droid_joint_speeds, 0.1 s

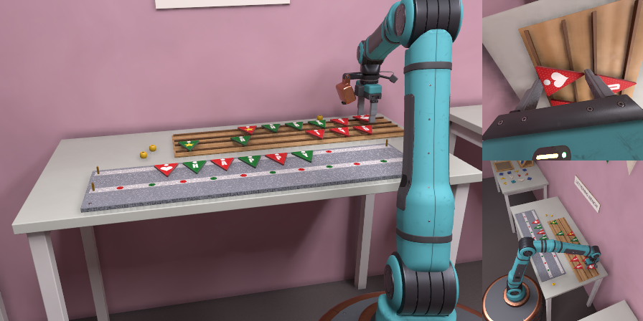R joints 27 12 99 0 69 -105, 685 -314 34, 0 0 -100, -98 21 0, 82. Camera -554 694 499, 86 -36 -38, -39 -92 -3

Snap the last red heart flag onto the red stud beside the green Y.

[-0.11, -0.28, 0.21, 0.00, 0.07, 0.11, 0.35]
